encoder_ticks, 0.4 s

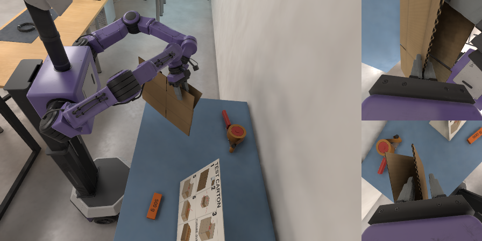R joints 124 -1 62 73 77 104 81, 554 -1 335, 26 -31 -91, -77 -64 0, 38. L joints 112 31 66 75 107 113 -52, 505 118 320, -44 -34 -83, -66 -51 56, 7. Torso joints 796. Base. Camera 419 -774 1054, 11 64 -76, 99 -11 6
3458,2031,2750,2876,2922,3237,2968,38,3326,2404,2796,2900,3268,3333,1455,7,796,0,0,2048

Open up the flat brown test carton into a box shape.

3455,2031,2750,2877,2921,3234,2971,38,3325,2404,2796,2898,3269,3335,1454,0,796,0,0,2048
